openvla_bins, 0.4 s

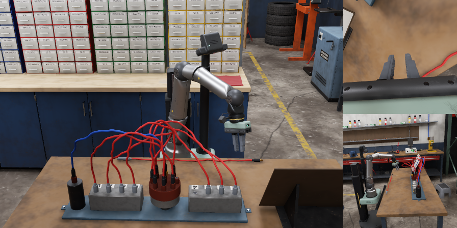R 298 152 1581, 11 99 11, -66 -1 75, 21. Base. Camera 917, -2 -91 -41

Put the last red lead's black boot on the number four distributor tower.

146 132 172 183 206 85 50 128 128 128
